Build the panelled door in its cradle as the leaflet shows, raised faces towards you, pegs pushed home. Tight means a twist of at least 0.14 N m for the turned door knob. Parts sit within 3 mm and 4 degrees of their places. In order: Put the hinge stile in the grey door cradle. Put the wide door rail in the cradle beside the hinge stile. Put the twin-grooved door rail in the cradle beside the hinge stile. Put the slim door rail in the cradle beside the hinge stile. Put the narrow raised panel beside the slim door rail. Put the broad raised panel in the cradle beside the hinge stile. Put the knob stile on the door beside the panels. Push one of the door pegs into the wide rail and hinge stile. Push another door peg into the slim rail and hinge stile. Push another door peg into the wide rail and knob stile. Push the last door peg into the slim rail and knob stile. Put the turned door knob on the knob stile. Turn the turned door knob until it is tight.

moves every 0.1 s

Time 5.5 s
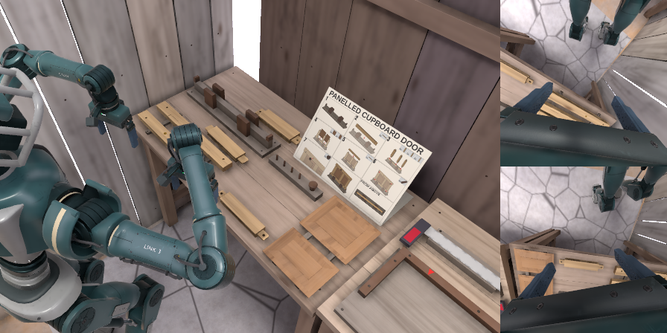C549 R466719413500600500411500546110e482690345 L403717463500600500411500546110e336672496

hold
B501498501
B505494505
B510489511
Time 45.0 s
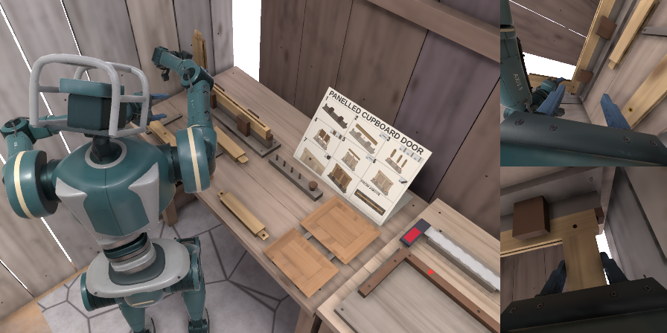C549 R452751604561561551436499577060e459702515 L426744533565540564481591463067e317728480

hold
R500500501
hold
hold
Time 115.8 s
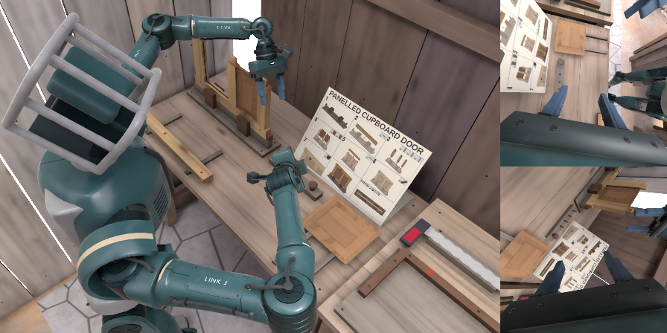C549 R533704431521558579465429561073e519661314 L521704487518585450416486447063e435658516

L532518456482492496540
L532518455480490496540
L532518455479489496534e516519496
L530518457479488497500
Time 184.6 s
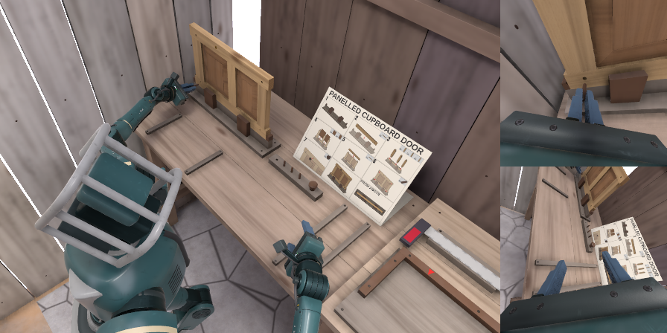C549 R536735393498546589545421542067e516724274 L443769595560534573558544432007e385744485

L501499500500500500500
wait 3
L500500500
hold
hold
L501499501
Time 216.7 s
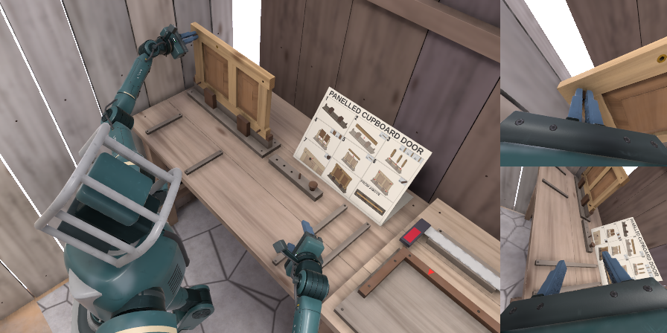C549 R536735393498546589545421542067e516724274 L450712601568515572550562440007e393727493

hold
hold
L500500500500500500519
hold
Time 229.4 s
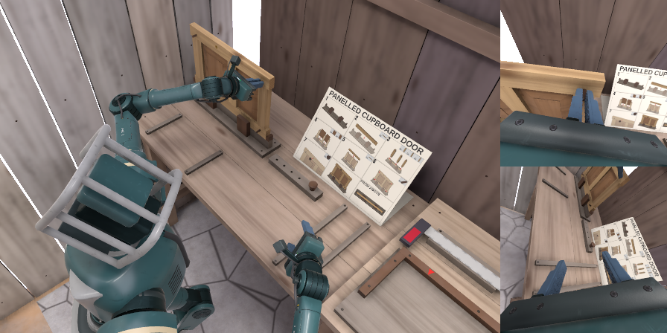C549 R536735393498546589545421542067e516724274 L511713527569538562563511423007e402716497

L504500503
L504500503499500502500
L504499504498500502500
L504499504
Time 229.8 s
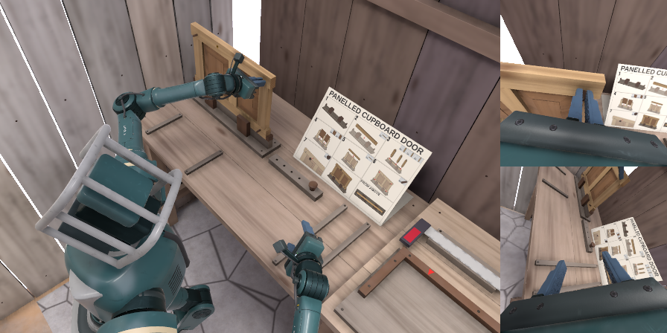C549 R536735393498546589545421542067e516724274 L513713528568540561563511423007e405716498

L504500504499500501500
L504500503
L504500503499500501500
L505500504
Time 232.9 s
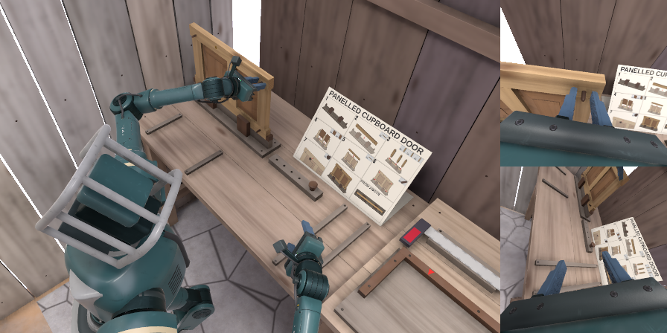C549 R536735393498546589545421542067e516724274 L512713527568537563564511424026e403716497

L498500498
L494500494
L486500488
L479500483
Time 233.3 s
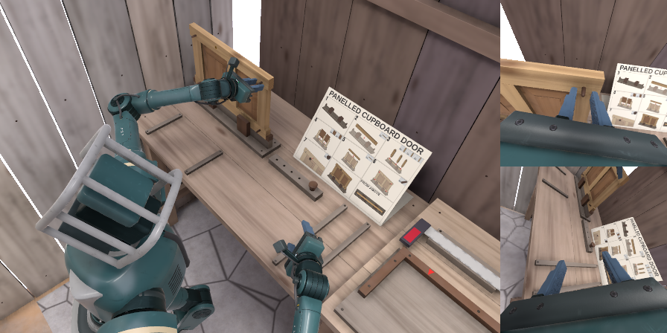C549 R536735393498546589545421542067e516724274 L509713525568537563564511424026e400716496

L475500480
L476500480
L481500484
L487500488
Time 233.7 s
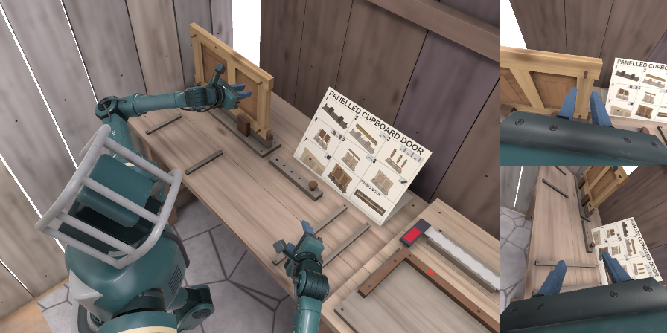C549 R536735393498546589545421542067e516724274 L499713517568537563564511424026e391717493

L493500494
hold
hold
hold
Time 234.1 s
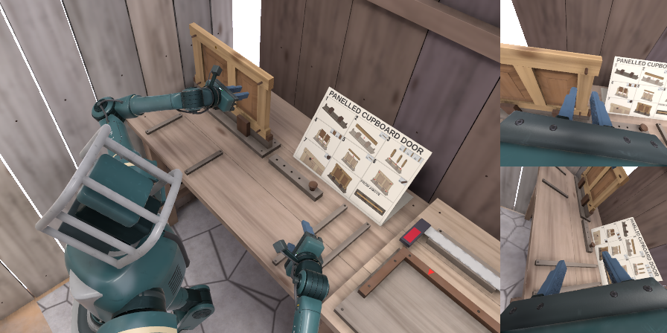C549 R536735393498546589545421542067e516724274 L497713515568537563564511424026e389717492

L503506498497501499522
L505515495492502497500
L509527490486503494500
L513537486480504492500e495504498
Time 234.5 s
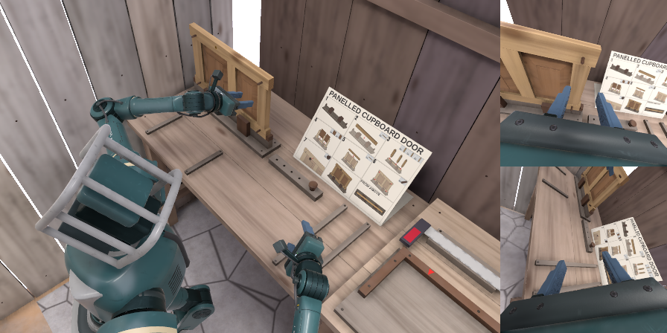C549 R536735393498546589545421542067e516724274 L500721512573542555562496421048e388717492

L518541483477503493500
L521541481477501495500
L526539479479498500500
L530537477480495505500
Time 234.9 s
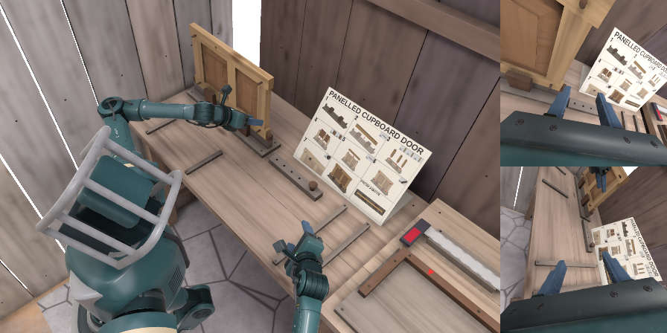C549 R536734393498546589545421542067e516725274 L510738504574554539561468428048e393717494

L535534475482493510500
L538531474483491514500e568498514
L540529472483489517500e577496508
Re500498500 L540528471484489519500e580495500
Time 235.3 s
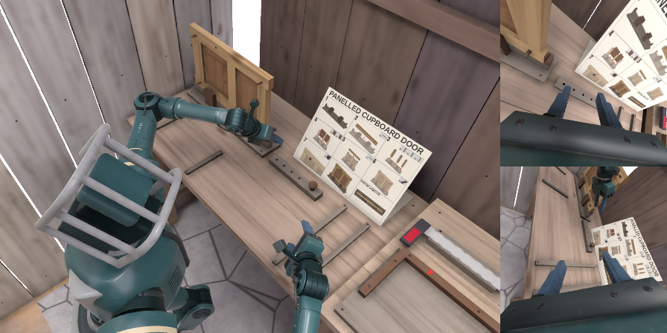C549 R536734393498546589545421542067e516724274 L524750494558574533575465444048e421717500

L540528471484489519500
L540526471484489519500
L541525469484489519500
L540525469485489519500
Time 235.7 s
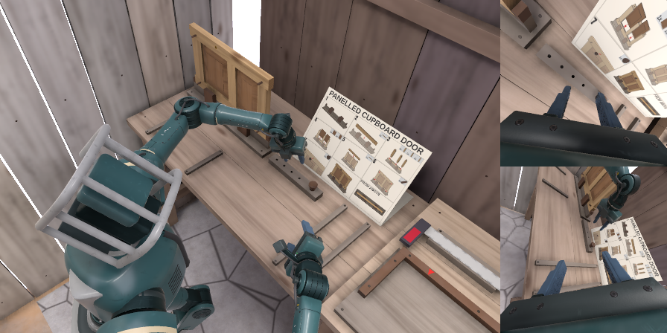C549 R536735393498546589545421542067e516724274 L543763481526595518593481467048e453716493

L537523471486489518500
L534521474487490516500
L528515479489492512500
L519511486493495508500
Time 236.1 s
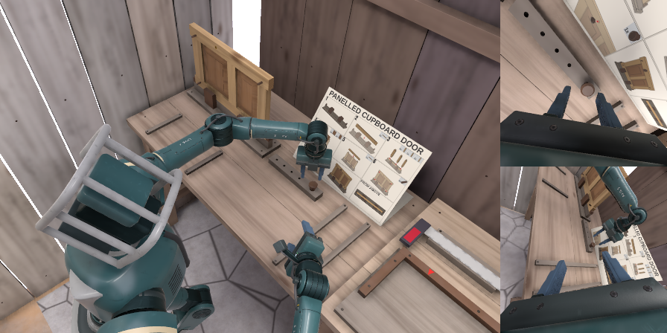C549 R536735393498546589545421542067e516724274 L556771470503600502598498482048e478718476

L510506494496497504500
L504503498
hold
hold
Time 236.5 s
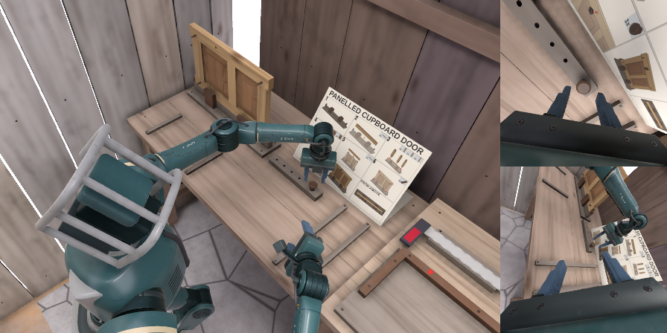C549 R536735393498546589545421542067e516724274 L558772469500600500599500483048e483719471

L500503501
L500507501
L500512501501500500500
L500515501
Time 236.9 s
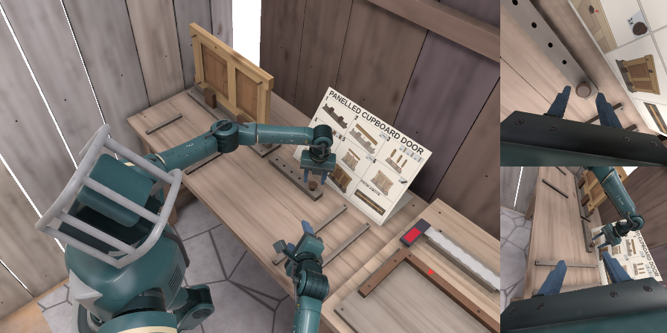C549 R536735393498546589545421542067e516724274 L558775469500600501599500483048e483720471

L500517500
L500516500
L500511500
L500507500
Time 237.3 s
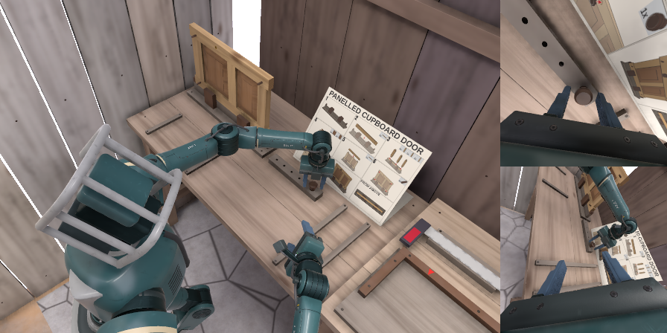C549 R536735393498546589545421542067e516724274 L558781469500600501599500483048e483723471

hold
hold
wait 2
L500500500500500500473
hold
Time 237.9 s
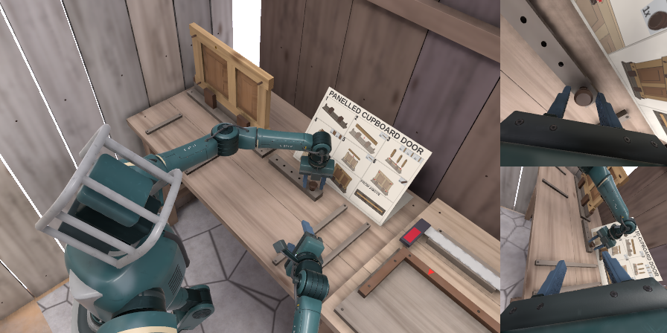C549 R536735393498546589545421542067e516724274 L558782469500600501599500483044e483724471

hold
hold
hold
hold
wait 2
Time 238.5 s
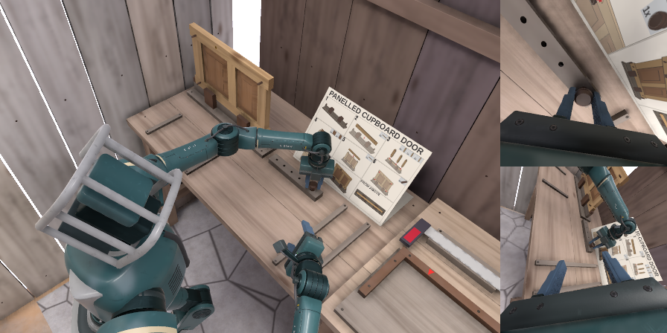C549 R536735393498546589545421542067e516724274 L558782469500600501599500483031e483724471

L500497500
L500494500
L500488500
L500483501
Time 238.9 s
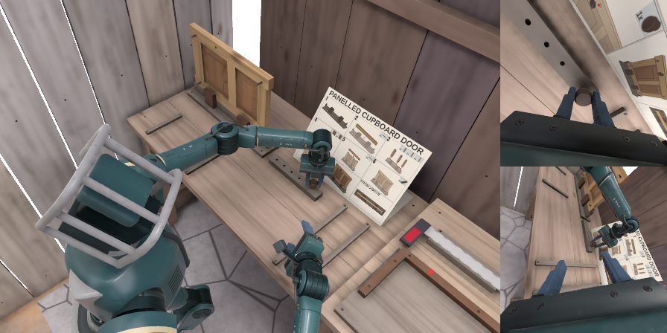C549 R536735393498546589545421542067e516724274 L558778469501600501599500483031e482722471

L497478503501499498500
L493475505501498497500
L487472509501496496500
L482469513502494494500
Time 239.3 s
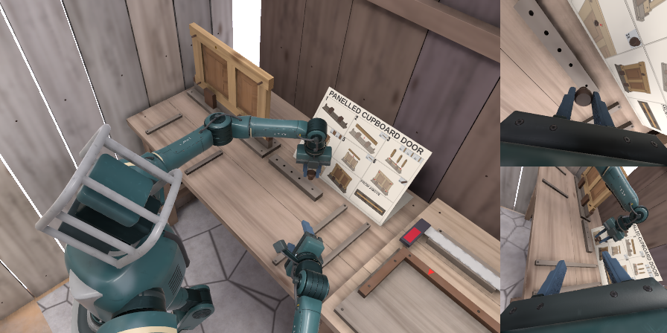C549 R536735393498546589545421542067e516724274 L554767472506600503599495487031e478718477

L475467518503492492500
L469466523503491490500
L464466527504490489500
L461467529504489488500
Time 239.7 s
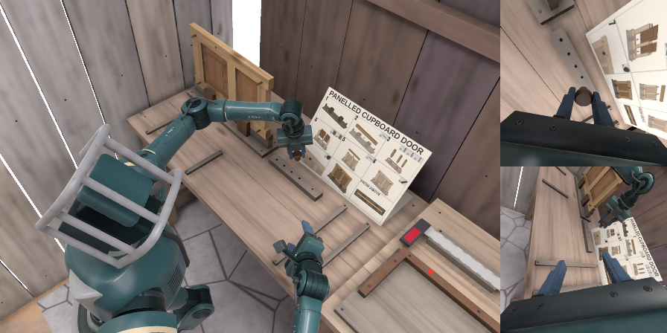C549 R536735393498546589545421542067e516724274 L540753482521597511598479500031e460714490

L459467531505488487500
L458467531505488486500
L459466531505488486500
L459466531505488487500
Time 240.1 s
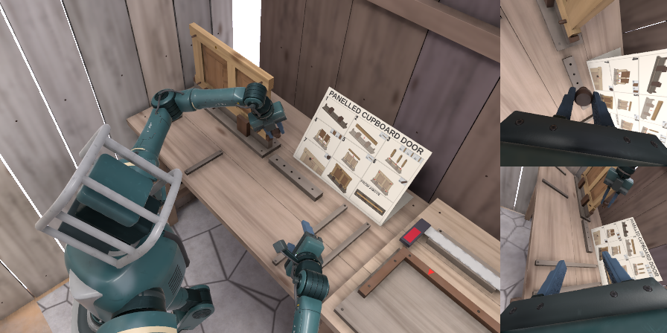C549 R536735393498546589545421542067e516724274 L523738495537590523590459515031e436713498

L458466532505488487500
L458466532505488487500
L458467531505488486500
L459467532505488486500
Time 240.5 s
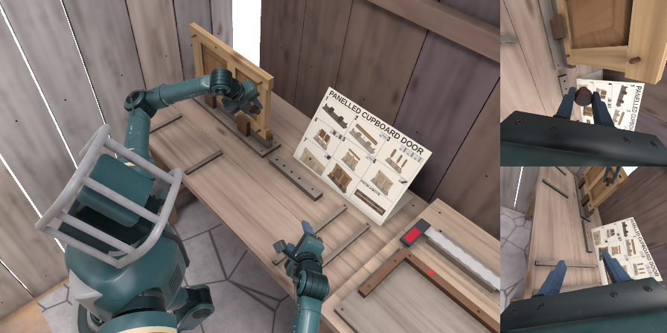C549 R536735393498546589545421542067e516724274 L505724508549579537576440525031e414714499

L459470534504489485500
L460474537505490484500e453514489
Re500502501 L461481540505491481500e451519484
L463486542505492479500e450520479
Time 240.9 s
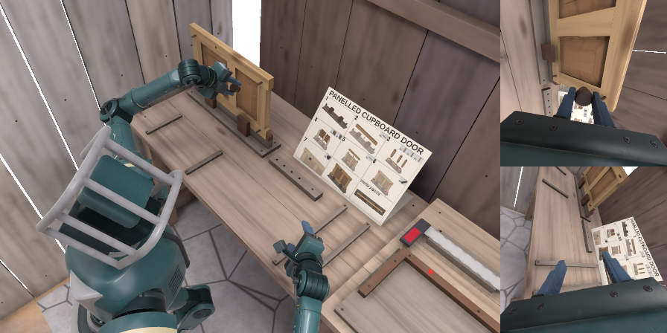C549 R536734393498546589545421542067e516725274 L488714524562561549554422530031e394720494

L464491546505493477500e453523475
L464495548505494477500
L465497549506495476500
L465498549506495475500
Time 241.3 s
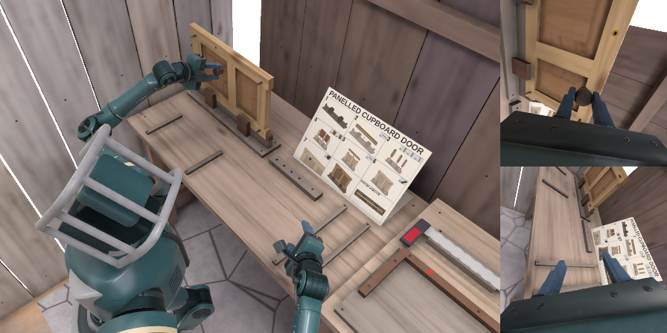C549 R536735393498546589545421542067e516724274 L473711544574534559522406527031e376729483

L470498549506495476500e486524483
L475498548505496478500e498521492
L479498546504496480500e504517498
L481498542504496482500e508513502
